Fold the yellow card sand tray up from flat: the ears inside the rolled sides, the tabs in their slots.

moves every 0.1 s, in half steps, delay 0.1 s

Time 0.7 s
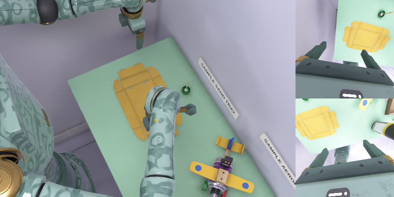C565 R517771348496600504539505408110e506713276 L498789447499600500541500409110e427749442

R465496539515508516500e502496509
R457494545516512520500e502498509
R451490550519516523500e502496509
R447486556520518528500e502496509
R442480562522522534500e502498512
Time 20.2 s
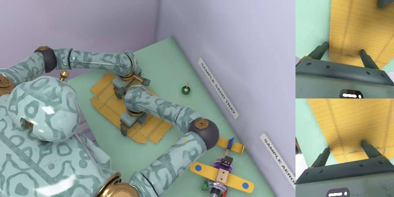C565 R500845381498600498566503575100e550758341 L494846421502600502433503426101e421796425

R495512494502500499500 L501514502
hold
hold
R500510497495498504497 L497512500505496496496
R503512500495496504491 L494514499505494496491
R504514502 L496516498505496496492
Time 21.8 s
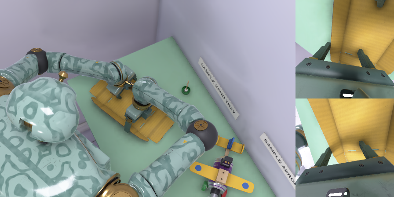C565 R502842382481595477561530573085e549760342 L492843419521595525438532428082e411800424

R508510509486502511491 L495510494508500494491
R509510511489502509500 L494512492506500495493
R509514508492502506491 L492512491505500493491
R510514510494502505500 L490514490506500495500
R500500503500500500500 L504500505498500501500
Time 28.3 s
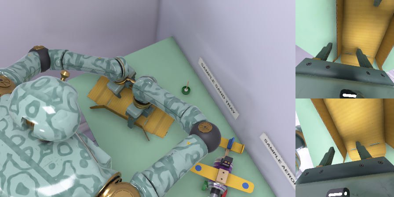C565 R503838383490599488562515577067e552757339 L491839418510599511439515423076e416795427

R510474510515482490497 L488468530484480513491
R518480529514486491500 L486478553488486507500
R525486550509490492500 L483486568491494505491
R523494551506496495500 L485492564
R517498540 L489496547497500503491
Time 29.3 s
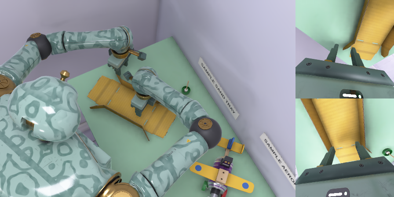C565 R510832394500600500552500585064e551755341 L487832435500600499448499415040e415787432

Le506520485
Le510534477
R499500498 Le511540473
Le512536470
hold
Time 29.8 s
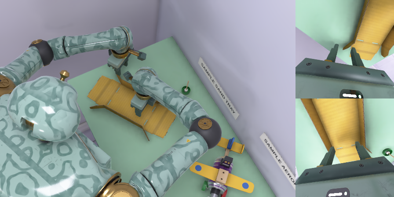C565 R510832394500600500552500585064e551754341 L487832435500600499448499415040e417795427

hold
hold
R500518500500496500500 L502506509500496500460
R501538502500494500500 L504516517500494500500
R500552500 L503532513
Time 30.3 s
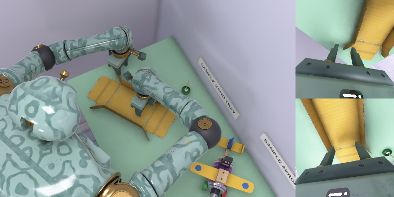C565 R510833394500600500551500586064e551755341 L487832435500600500449500414039e418796426

R500552500 L501544504e504528476
R499538498 L500546500
R499524498 L495538497
R500514500 L466522484
R500512500 L439510472503500500520
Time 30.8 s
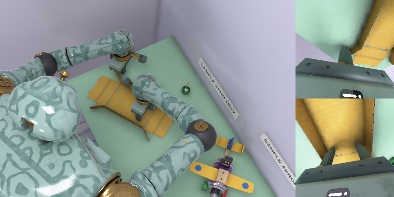C565 R510844394500600500550500587064e549763341 L487843437500600499450499413000e418801421

R499508498 L449502469
R499512498 L479500471500500500540
L505500475498500501523
L522500477498500501513
L534500478e534504488
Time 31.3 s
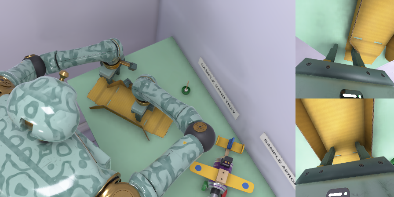C565 R510845394500600500550500587064e549764341 L479844429500600500450500413053e410804420

L540498476500500500496e540504486
L542500476e540502488
L539500479500500500479e536500491
L529500485
L519498492
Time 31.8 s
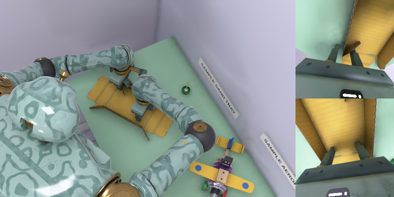C565 R510845394500600500550500587064e549764341 L489844423499600500450500413031e420804417

hold
L504500499
L500500500500500500484
L500500500
L501500502500500500496
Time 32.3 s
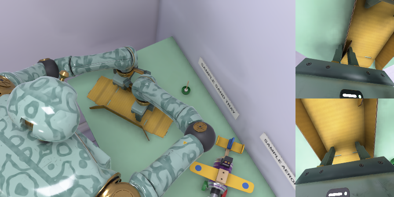C565 R510845394500600500550500587064e549764341 L491844422499600500450500413015e421804417

L501500502
L497498503499500498534
L491494505
L482492509500500500540
L468486518501500502540
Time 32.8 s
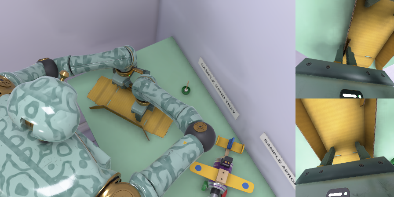C565 R510845394500600500550500587064e549764341 L490843423500600500450500413011e419804418

L456476522500500500540
L449460516500500500540
L449448498500500500481
L451458465e452462539
L451476437498500501460
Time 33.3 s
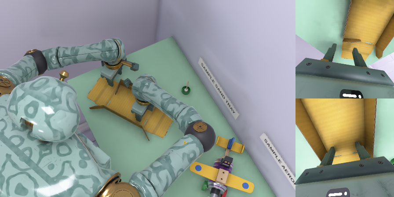C565 R510845394500600500550500587064e549764341 L479835426500600501450501413048e409799425

L453490420498500501483
L458498413
L464502411
L467508411e497510493
L470524419e496526480
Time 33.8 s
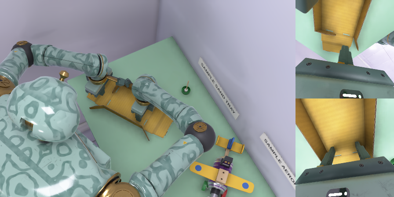C565 R510845394500600500550500587064e549764341 L466832403500600501450501413000e401795428

L475540431e492538471
L486550457
L496552485
L499534498
L500512503
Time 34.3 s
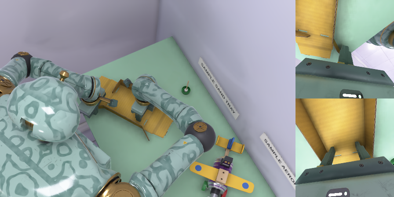C565 R510845394500600500550500587064e549764341 L461842391500600500450500413000e398804422

L501502502
hold
L499500506
L495500538
L493502568500500500520
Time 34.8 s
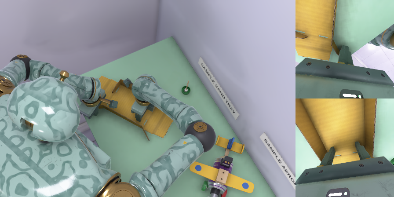C565 R510845394500600500550500587064e549764341 L461844393500600500450500413000e396804421

L502502560e481494502
L515500534500500500532
L525498508
L532498495500500500510
L537500485
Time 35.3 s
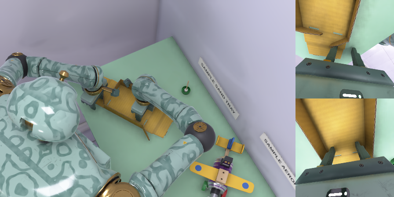C565 R510845394500600500550500587064e549764341 L464844403500600500450500413053e397803422

L542500479500500500496
L544500478
L539500479502500499479e544510488
L529500485
L517500489500500500484
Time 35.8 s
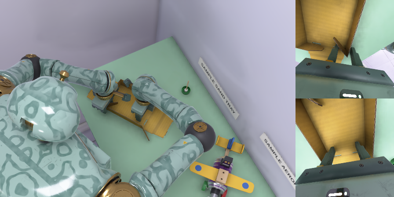C565 R510845394500600500550500587064e549764341 L474844397500600500450500413031e408805420

L509498495
L503500497499500498496
L500500500
L497498503500500500534
L492494506
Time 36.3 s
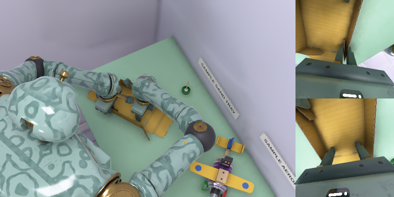C565 R510845394500600500550500587064e549764341 L476844396500600500450500413011e409805420

L483492511500500500535
L470486520
L459478528
L463460537
L474450541500496500500e475460533
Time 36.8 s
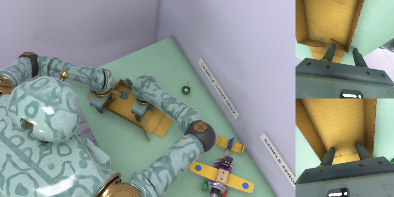C565 R510845394500600500550500587064e549764341 L469840401500600500450500413053e401800425

L485466535498474501500e482472522
L490494529496450501496
L493508526496432498500
L491510528496424498497
L491510528496422498500e478496502
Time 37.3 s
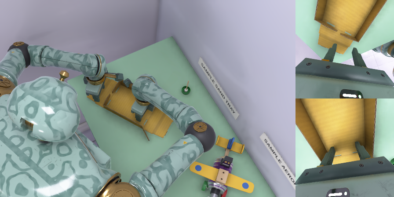C565 R510845394500600500550500587064e549764341 L465835409501600498487499401046e396795429

L493510529496422498500e479498499
L493510529496422498500e479496499
L493510529496422498495e479494499
L491510528496422498500e479496499
L493510526496424498500e480496501
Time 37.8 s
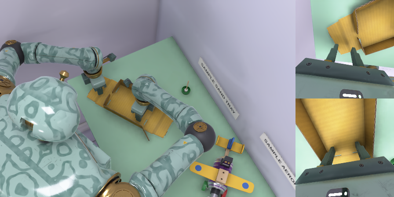C565 R510845394500600500550500587064e549764341 L463837417504600497556495417041e390794429

L491508528496434498500e483496501
L489508524497448500500e486496499
L487524519499470498500
L489538512
L494536505
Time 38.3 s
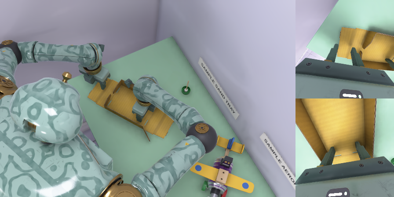C565 R511845394500600500550500587064e549764341 L462842421506600497587493450041e387795427

L500524503500500500500
L503516500
L502512499
L500508500
hold
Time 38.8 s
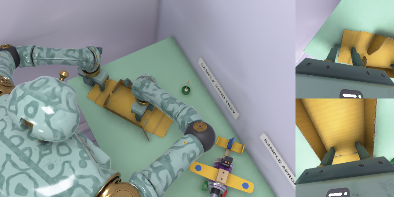C565 R510845394500600500550500587064e549764341 L462846422506600497587493451041e387796426

hold
L502500499
L502496499
hold
L500496500
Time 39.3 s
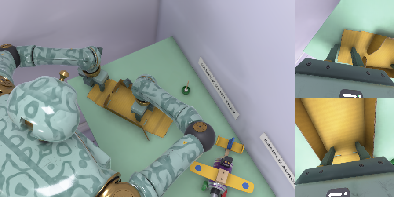C565 R510845394500600500550500587064e549764341 L462846422506600497587493450041e387796426

hold
hold
L501500502
Le504520486
Le506536472
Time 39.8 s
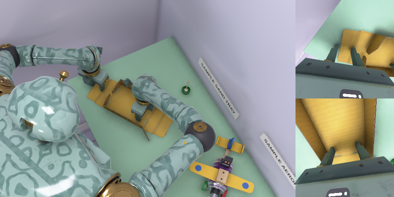C565 R510845394500600500550500587064e549764341 L462846422506600497587493450041e387797425

Le507542464
Le509538464
hold
hold
hold
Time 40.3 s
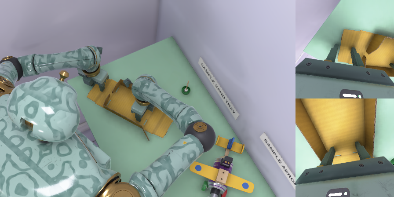C565 R510845394500600500550500587064e549764341 L462846422506600497586493450041e388805419

L495506504
L493510503498498501500e495508491
L494508502
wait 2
R502514499 L500506500500498500500
R502516499 L503504500
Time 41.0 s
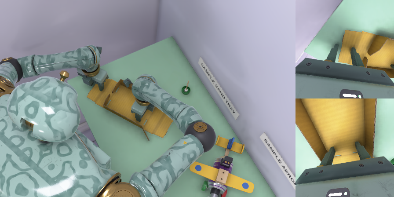C565 R510845394500600500550500587064e549764341 L461846422506600496587493451040e388805418

L504504499
L509504495
L511504494
L512504493499500498497
L513504494
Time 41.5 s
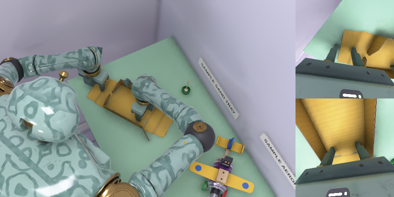C565 R510845394500600500550500587064e549764341 L462846422505600497587494452042e389805418

L512504496
L510502497
L509498498
L506496501
L506492501
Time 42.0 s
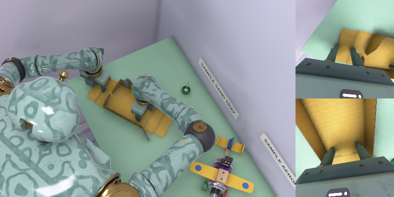C565 R510845394500600500550500587064e549764341 L463846421505600497587494452040e390806419

L506488498
L507484497
L510480497
L510480497
L498494501
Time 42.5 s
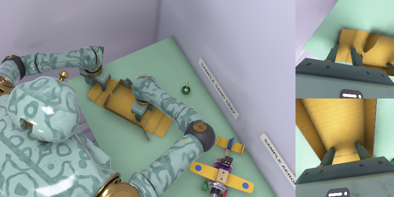C565 R510845394500600500550500587064e549764341 L464842421505600497587494452040e391803421

L486512509
L485524510
L492528506
L504518499e503514485
L511504494
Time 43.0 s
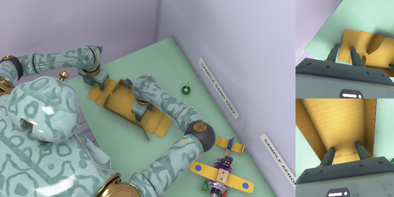C565 R510845394500600500550500586064e549764341 L462846422506600496587493452039e388805418

L513496494
L512488496
L510480497
L512474496
L513472494
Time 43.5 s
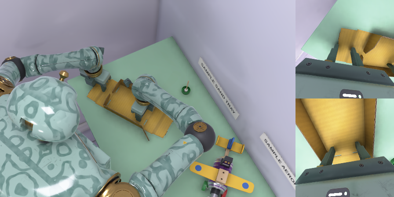C565 R510845394500600500550500586064e549764341 L465843420506600497587493452039e391804420

L515474493500500500491
L517478492
L517484492
L519488492
L516494495
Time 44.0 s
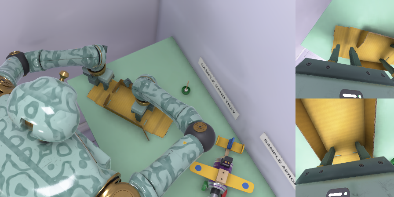C565 R510845394500600500550500586064e549764341 L468838418506600497587493452030e396801423

L495494504499500498500e493502498
L471494515497500497500e466500496
L455494521496500495500e447498494
L451500522495500491470
L445510518491500482500
